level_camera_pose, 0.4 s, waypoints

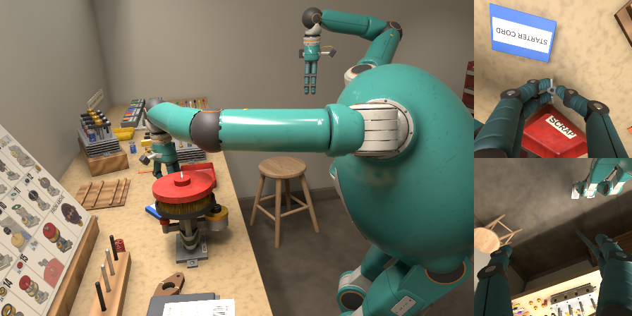R 257 293 1403, 0 100 0, -26 0 -96, 126, tips 0 -75 146, 12 74 147, -12 74 147. L -235 490 1022, 1 100 1, -78 0 62, 5, tips 0 13 145, 12 -10 146, -12 -8 146. Base. Camera 1374, -2 37 93, 100 6 0
R564573601500600500474500404126t500500500i500500500m500500500 L441623506501600501422500562005t500500500i500500500m500500500 B500500500

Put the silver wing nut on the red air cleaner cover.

L443605503501600501422500562000t500488495i500511495m500509496
